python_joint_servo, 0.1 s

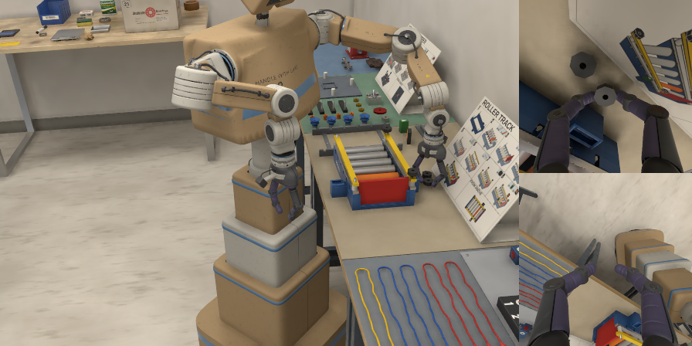R joints 118 48 -123 119 -70 10 -12, 342 -328 185, 0 0 -100, -98 18 0, 27, tips 0 -22 146, 0 21 147. L joints 86 20 -124 63 -55 12 -43, 461 278 20, -1 0 -100, 100 -2 -1, 27, tips 0 22 145, 0 -21 146. Torso joints 575. Base. Camera 1089 -1250 995, -58 64 -50, 76 64 -5
right.servo_j([2.056, 0.836, -2.155, 2.078, -1.228, 0.167, -0.209])
right.gripper.move(0.027)
right.move_thumb(0.000, -0.022, 0.146)
right.move_index(0.000, 0.021, 0.147)
left.servo_j([1.502, 0.353, -2.172, 1.108, -0.965, 0.203, -0.753])
left.gripper.move(0.027)
left.move_thumb(0.000, 0.022, 0.145)
left.move_index(0.000, -0.021, 0.146)
torso.move(0.575)
base.move(0.000, 0.000, 0.000)

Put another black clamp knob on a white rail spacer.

right.servo_j([2.057, 0.836, -2.154, 2.079, -1.228, 0.166, -0.209])
left.servo_j([1.569, 0.383, -2.149, 1.184, -1.017, 0.204, -0.733])
left.gripper.move(0.013)
left.move_thumb(0.000, 0.013, 0.143)
left.move_index(0.000, -0.007, 0.141)
